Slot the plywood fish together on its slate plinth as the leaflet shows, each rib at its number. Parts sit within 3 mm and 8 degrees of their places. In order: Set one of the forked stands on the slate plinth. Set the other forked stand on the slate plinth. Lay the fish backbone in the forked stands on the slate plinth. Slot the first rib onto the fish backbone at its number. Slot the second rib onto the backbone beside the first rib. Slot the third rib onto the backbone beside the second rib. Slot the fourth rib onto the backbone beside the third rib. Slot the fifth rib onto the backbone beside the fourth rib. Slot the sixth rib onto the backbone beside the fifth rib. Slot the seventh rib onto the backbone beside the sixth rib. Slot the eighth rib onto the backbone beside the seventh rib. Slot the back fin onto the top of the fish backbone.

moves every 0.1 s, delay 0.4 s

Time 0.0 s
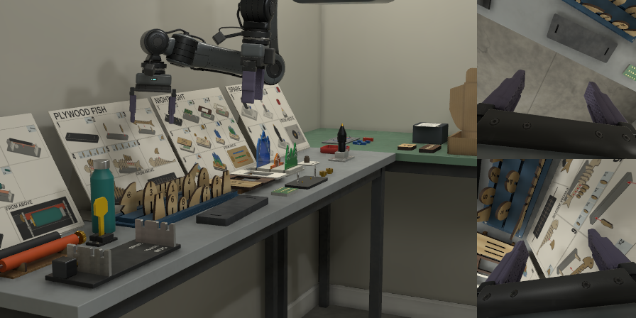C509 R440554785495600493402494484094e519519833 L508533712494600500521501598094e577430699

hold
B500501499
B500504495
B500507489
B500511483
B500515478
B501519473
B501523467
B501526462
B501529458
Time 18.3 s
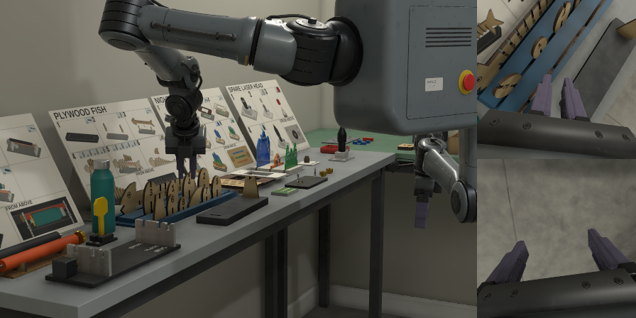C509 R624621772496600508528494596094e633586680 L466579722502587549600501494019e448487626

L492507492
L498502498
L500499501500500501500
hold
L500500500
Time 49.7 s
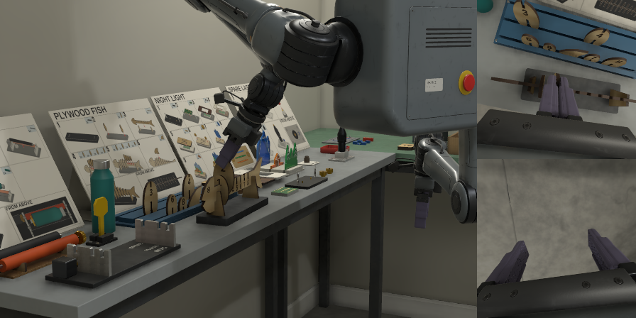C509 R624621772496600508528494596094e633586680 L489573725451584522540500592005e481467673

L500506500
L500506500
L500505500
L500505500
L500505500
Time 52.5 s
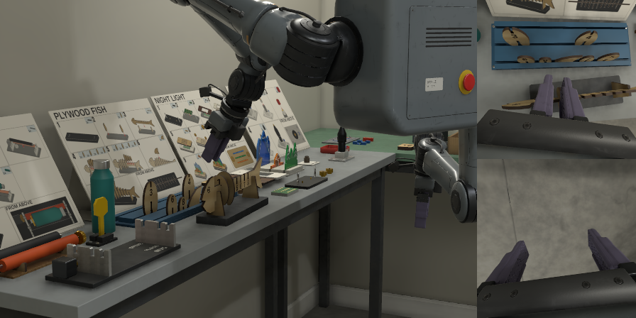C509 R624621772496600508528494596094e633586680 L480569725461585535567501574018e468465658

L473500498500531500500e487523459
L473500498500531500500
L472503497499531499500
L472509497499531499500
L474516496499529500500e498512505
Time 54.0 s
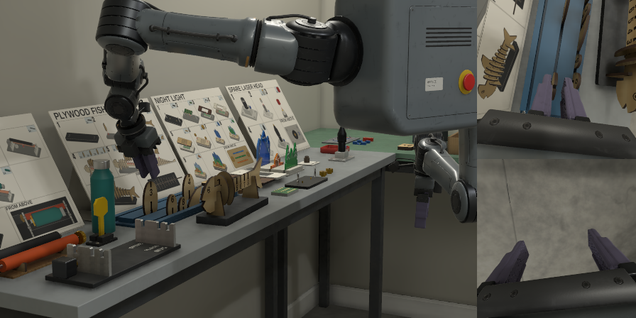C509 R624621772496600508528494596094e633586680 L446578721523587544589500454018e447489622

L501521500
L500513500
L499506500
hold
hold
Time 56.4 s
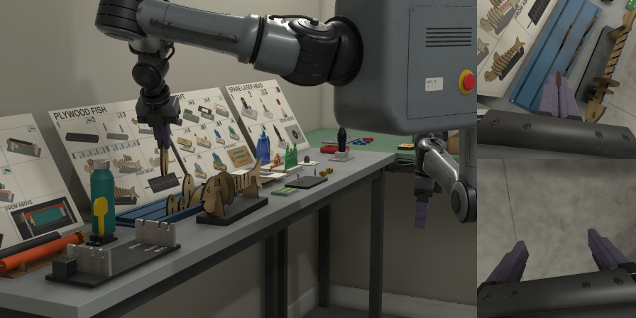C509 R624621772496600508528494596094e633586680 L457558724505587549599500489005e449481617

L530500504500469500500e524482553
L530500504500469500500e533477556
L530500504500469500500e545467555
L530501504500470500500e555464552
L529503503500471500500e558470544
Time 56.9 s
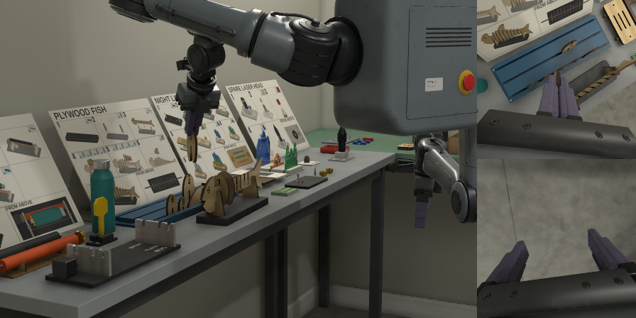C509 R624621772496600508528494596094e633586680 L472553728477587544589500546005e454473635

L521512501500478500500e545485533
L512521500500487499500e525502523
L505525500
L501523501500499500500
L500514500
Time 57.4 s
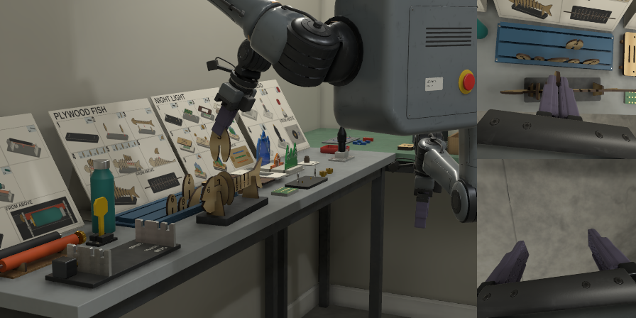C509 R624621772496600508528494596094e633586680 L489554730457586526550500586005e478457664

hold
hold
hold
L500501500
L500504500
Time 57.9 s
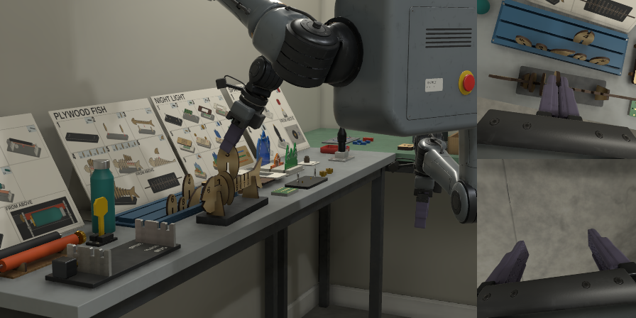C509 R624621772496600508528494596094e633586680 L492564730454587520540500592005e485461672

L499505500
L499506500
L500506500
L500505500
L500505500
L500506500
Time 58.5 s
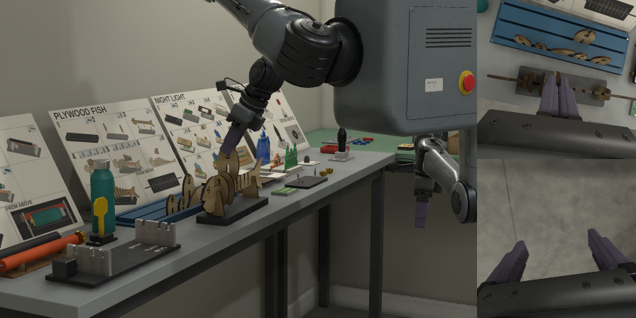C509 R624621772496600508528494596094e633586680 L492566730454587520540500592005e484462673

L500506500
L500506500
L500505500
L500505500
L500505500
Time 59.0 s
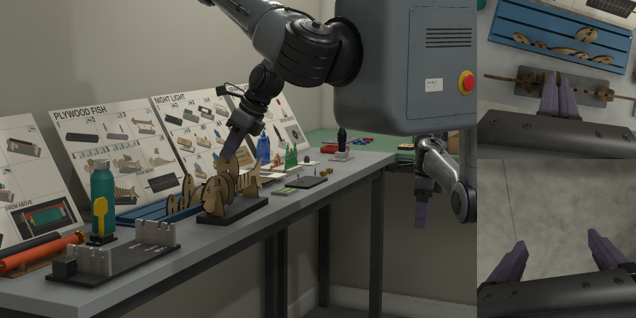C509 R624621772496600508528494596094e633586680 L492569730454587520540500592005e484464674

L500506500
L500506500
L500506500
L500506500
L500505500
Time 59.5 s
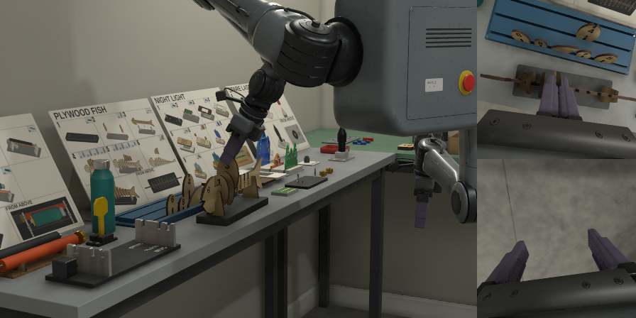C509 R624621772496600508528494596094e633586680 L492572730454587520540500592005e484466675

L500505500
L500505500
L500506499
L500506499
L500506500
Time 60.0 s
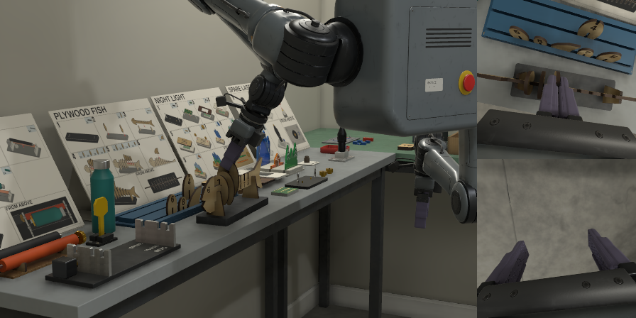C509 R624621772496600508528494596094e633586680 L492575730454587520540500592005e484468676

L500505501
L500505500
L500505500
hold
L500501500
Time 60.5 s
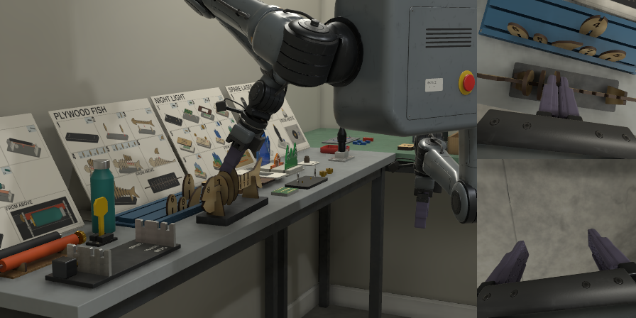C509 R624621772496600508528494596094e633586680 L492578730454587520540500592005e484470677

hold
hold
L500500500500500500510
hold
hold
hold
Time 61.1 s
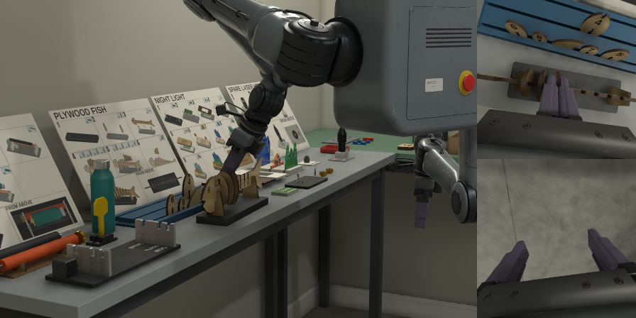C509 R624621772496600508528494596094e633586680 L492580730454587520540499592005e484472678

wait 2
L500492500e502492498
L500477500e502482493
L498470503500503500500
L495475507500510500500
L490484513500518500503
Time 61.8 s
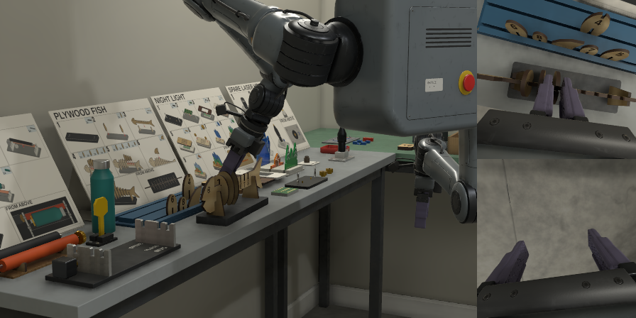C509 R624621772496600508528494596094e633586680 L492580730454587520540500592015e484472678

L486493519500525500500e474501478
L484498521501529500500e467510475
L483500521501530500500e468510473
L484500521501531500500e469514472
L484500522501531500500e469521472
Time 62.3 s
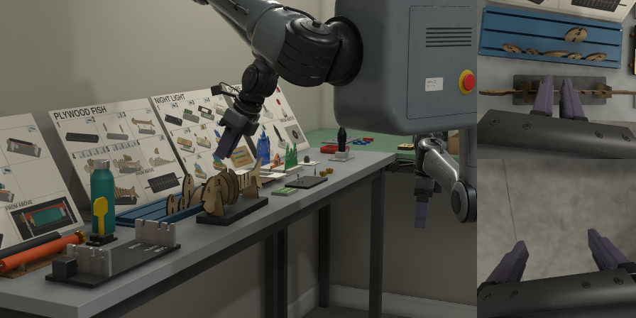C509 R624621772496600508528494596094e633586680 L489568734459587529557500582015e481463671

L484500521501531500500e471526474
L484500520501531500500e479521480
L485501520501531500500
L485502520501531500500
L485508519501531500500
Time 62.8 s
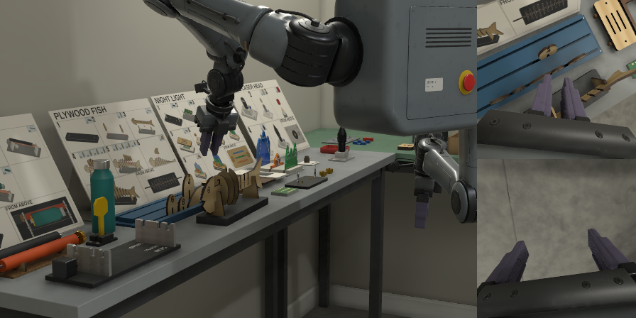C509 R624621772496600508528494596094e633586680 L480568746481586547593500538018e465470657

L485521518501531500500e499525512
L487528516501527500500e501529515
L490527512501521500500e504525516
L494519507501513500500e504518512
L497509503e501509504
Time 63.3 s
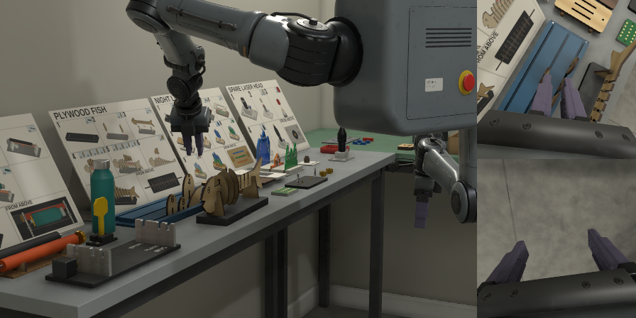C509 R624621772496600508528494596094e633586680 L471571756510586550598500480018e459479652

L500502501500501500500
L500499500
hold
L500506500
L501517500
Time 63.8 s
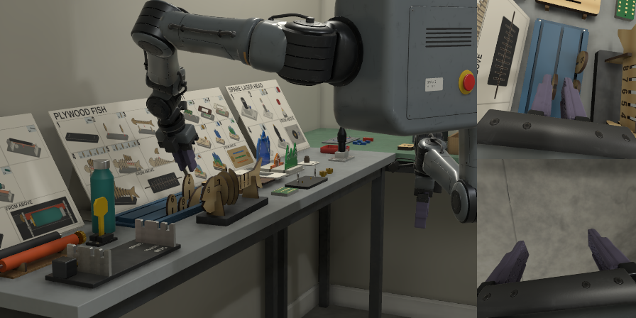C509 R624621772496600508528494596094e633586680 L467581761524585547589500454018e460490659

L501521500
L501517500
L500510500
hold
hold
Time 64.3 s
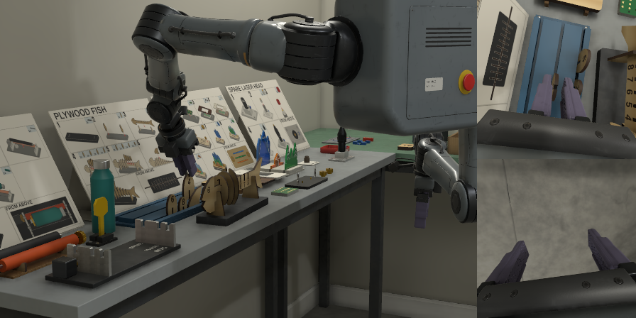C509 R624621772496600508528494596094e633586680 L467586761524585546589500454018e460492659

L500500500500500500482
hold
hold
hold
hold
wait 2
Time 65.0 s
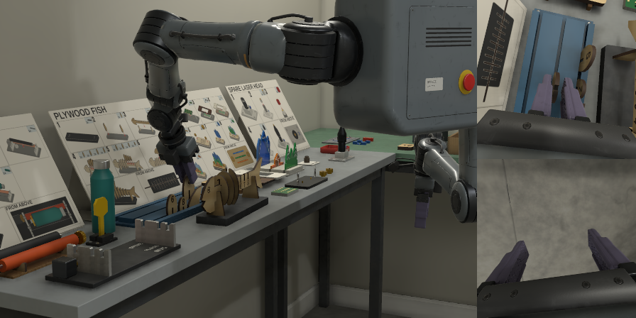C509 R624621772496600508528494596094e633586680 L467589761524585546589500454018e460495660

hold
L500484500
L501466499500498500500
L506454495500490500500
L510452491499481500500
L514458488499475500500
L516469486500471500500
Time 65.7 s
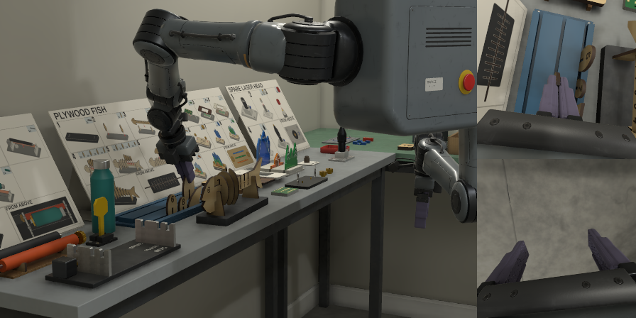C509 R624621772496600508528494596094e633586680 L467587761524585547589500454005e460494660

L517483485500470500500e502485495
L517494485500470500500e506489505
L518499485500469500500e510492513
L518500484500469500500e514492519
L517500483499469500500
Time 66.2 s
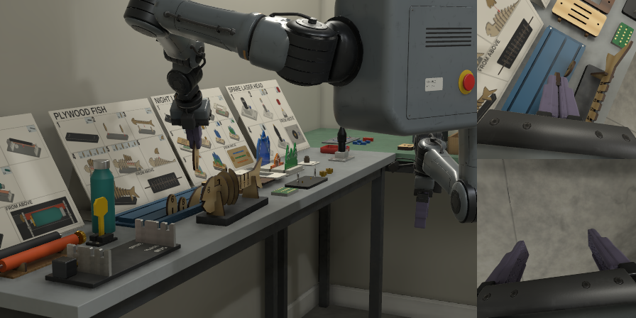C509 R624621772496600508528494596094e633586680 L473564756505585552599500490005e457480650

L517500483499469500500
L518501483500469500500
L518501482500469500500e533488532
L518501481499470500500e542477531
L517501482499471500500e546474527
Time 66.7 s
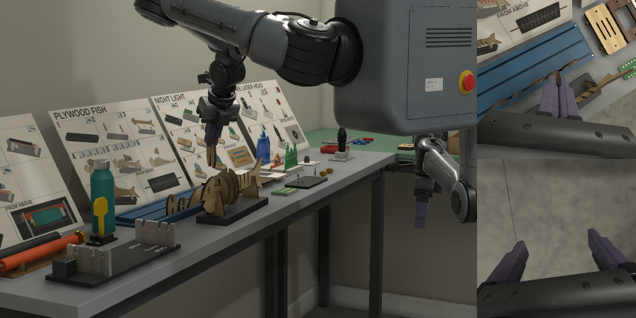C509 R624621772496600508528494596094e633586680 L483562747476585547589500546005e463475657

L513503487499478500500e535483519
L507505492499487500500e522492512
L503509496499494500500e514495507
L501512499e511496505
L500509500e506497502
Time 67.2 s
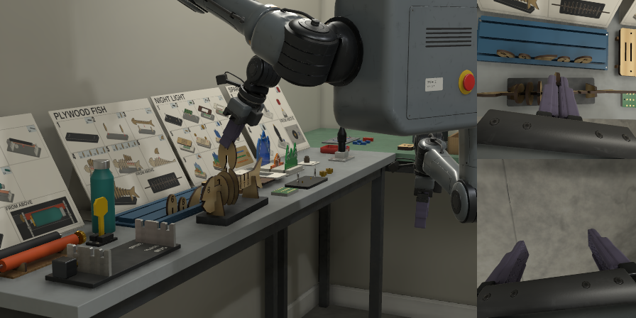C509 R624621772496600508528494596094e633586680 L493562738455585527551499586005e481467673

hold
hold
hold
L500501500
L500504500
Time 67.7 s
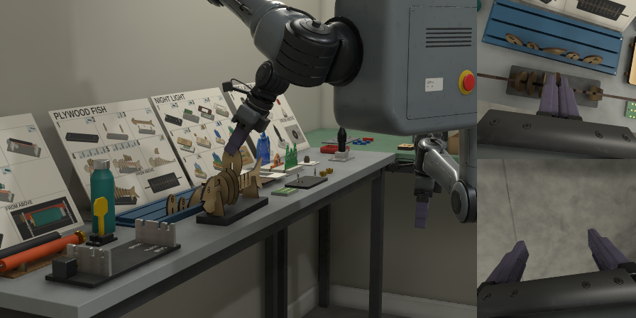C509 R624621772496600508528494596094e633586680 L494567736452585521540500592005e489464678

L499505500
L499506500
L500506500
L500505500
L500505500
L500506500
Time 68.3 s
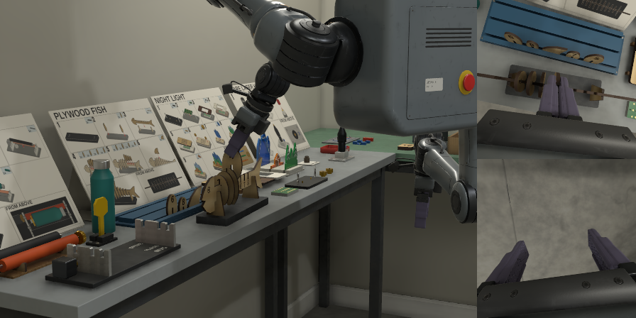C509 R624621772496600508528494596094e633586680 L494568736452585521540500592005e489465678

L500506500
L500505500
L500505500
L500506500
L500506500
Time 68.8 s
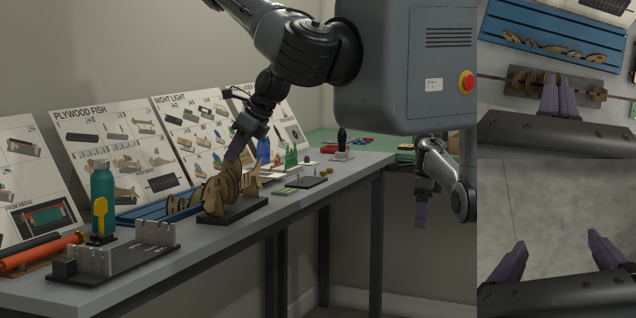C509 R624621772496600508528494596094e633586680 L494571736452585521540500592005e489467679

L500505500
L500506500
L501506500
L501506500
L500505500
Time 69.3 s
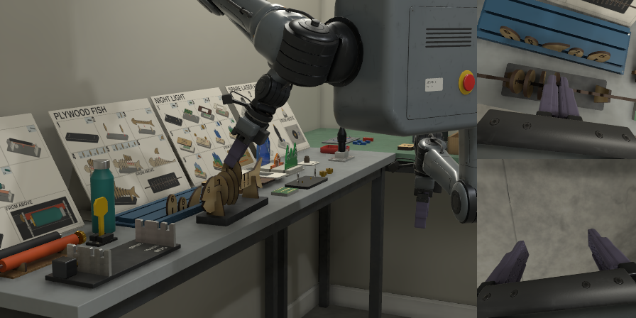C509 R624621772496600508528494596094e633586680 L494574736452585521540500592005e489469680

L500505500
L500506500
L500506500
L500505500
L500505500
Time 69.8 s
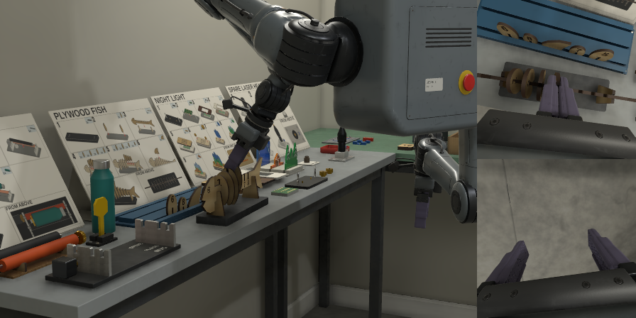C509 R624621772496600508528494596094e633586680 L494578736452585521540500592005e489471681

L500506500
hold
hold
hold
L500500500500500500510
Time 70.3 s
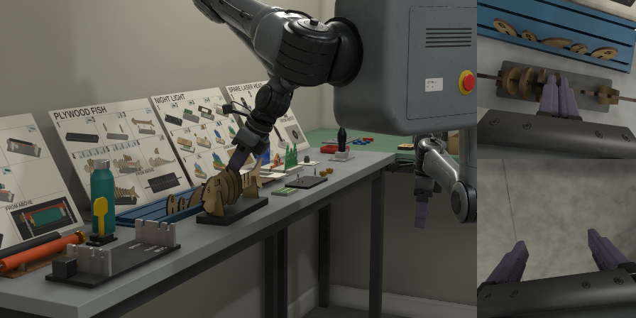C509 R624621772496600508528494596094e633586680 L494581736452585521540500592005e489473682

hold
hold
hold
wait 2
L500494500
L500479500e500484493
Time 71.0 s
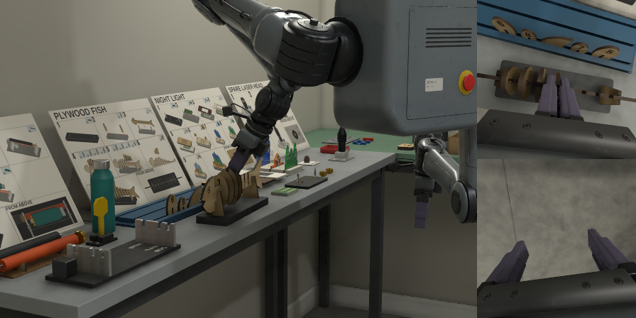C509 R624621772496600508528494596094e633586680 L494582736452585521540500592015e490474682

L499469502500502500500e499477489
L498471507500508500500e495478486
L497479512500516500503
L495489518500524500500
R500500500 L493497522500529500500
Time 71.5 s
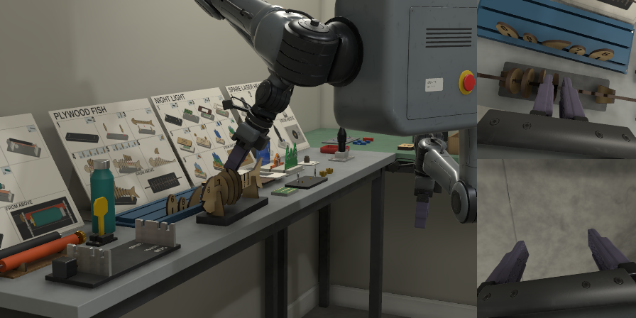C509 R624621772496600508528494596094e633586680 L494576736452585521540500592015e490471681

L493500523500530500500
L494500523500531500500e469510480
L494500522500531499500e466517479
L494501522501531499500e469520479
L495501522501531499500e474521482
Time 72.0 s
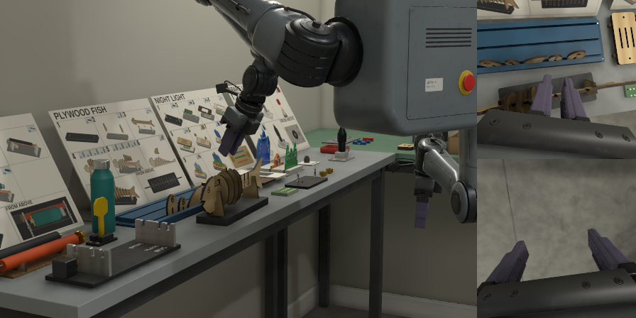C509 R624621772496600508528494596094e633586680 L492568745464585538573500569018e483464673

L495501521500531500500e479521486
L495503521501531500500
L495511520501531499500
L494525519500531499500
L495534517500528500500e501534515
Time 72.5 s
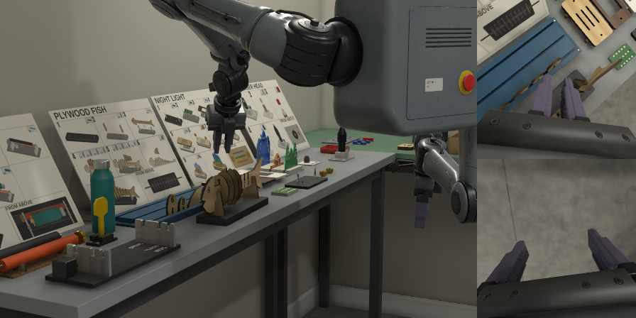C509 R624621772496600508528494596094e633586680 L488568756491586551598500517018e468472662

L497532513501522500500e503532515
L498523508501515500500e504522511
L498511504500507500500e503510506
L500503501500502500500e501501501
hold
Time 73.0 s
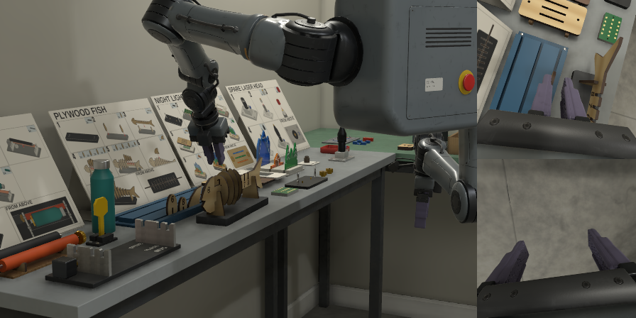C509 R624621772496600508528494596094e633586680 L485579767519585548593500463018e465484664

hold
L500510500
L500519500e499517502
L501518500e498516500
L500511500e499510500
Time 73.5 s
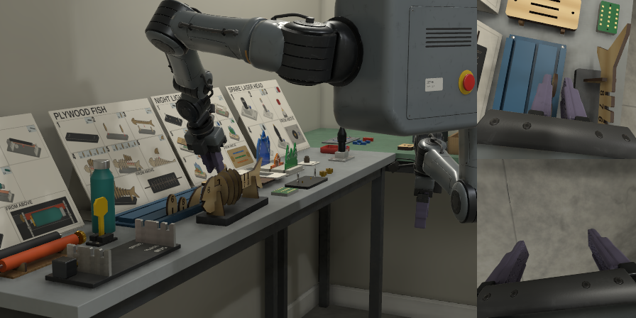C509 R624621772496600508528494596094e633586680 L485584768524585546589500454018e466490667

L500505500e498506499
Le499503499
hold
L500501500500500500482
hold
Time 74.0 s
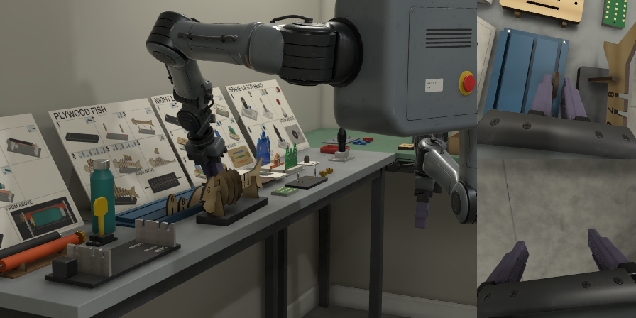C509 R624621772496600508528494596094e633587680 L485591768524585546589500454018e466496668

hold
hold
hold
hold
hold
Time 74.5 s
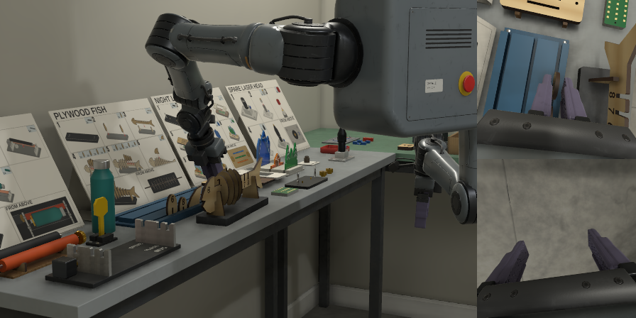C509 R624621772496600508528494596094e633587680 L485591768524585547589500454012e466497668

hold
L500484499
L501466499500498500500
L503454496500490500500
L504452491500481500500
L506459487499475500500
L508469485499471500500e499476490
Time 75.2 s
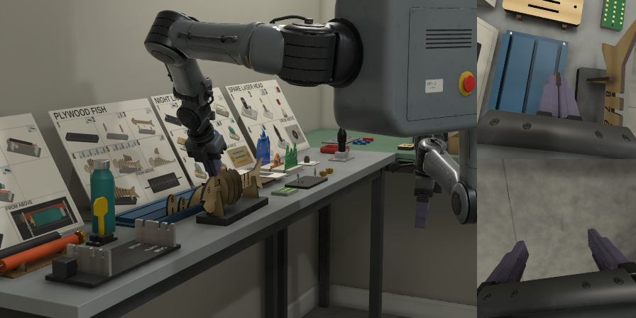C509 R624621772496600508528494596094e633587680 L485586768524585547589500454005e465495667

L508483484500469500500e502484497
L507494483500469500500e506491505
L508500482500470500500e510494511
L508500483500470500500
L508501483500469500500
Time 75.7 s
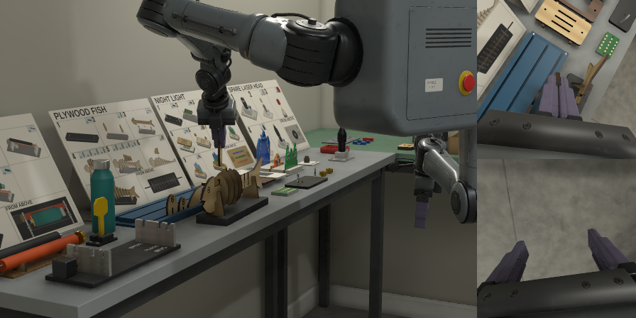C509 R624621772496600508528494596094e633586680 L488565762503585553600500495005e463481660

L508500482499469500500
L508501481499469500500e527494525
L508501481499469500500e535484525
L509500480499469500500e542476524
L509500481499471500500e544475521
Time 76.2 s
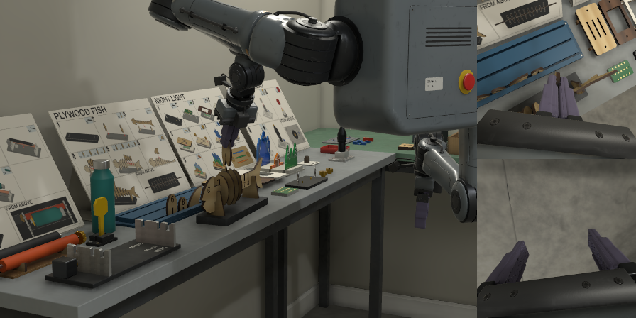C509 R624621772496600508528494596094e633586680 L492564752474585546586499551005e468477665

L506503486500479500500e532484514
L503505492500487500500e519494509
L501509496499494500500e512498506
L500512499e508501505
L500509500
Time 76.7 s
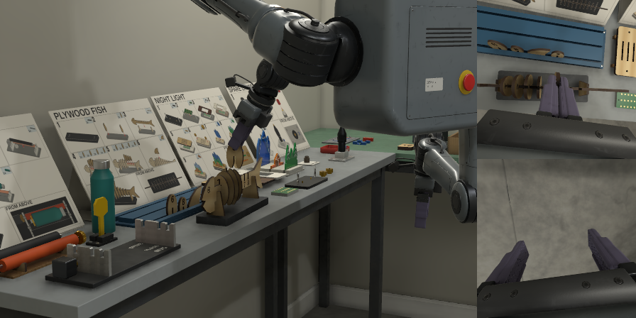C509 R624621772496600508528494596094e633586680 L497564742454585525547499588005e486468678

hold
hold
hold
hold
L500502500
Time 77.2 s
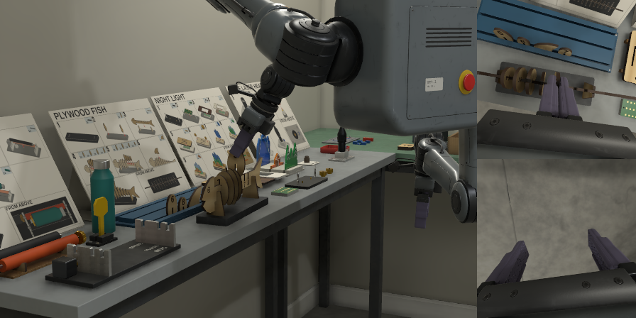C509 R624621772496600508528494596094e633586680 L498569741452585521540500592005e492467681

L499504500
L499506500
L500506500
L500506500
L500505500
L500505500
L500506500
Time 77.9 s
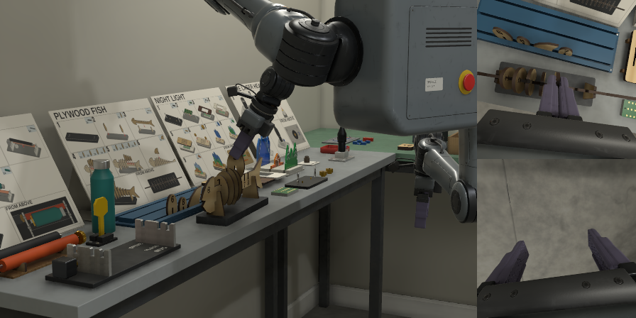C509 R624621772496600508528494596094e633586680 L497570741452585521540500592005e492468682

L500506500
L500505500
L500505500
L500506500
L500506500
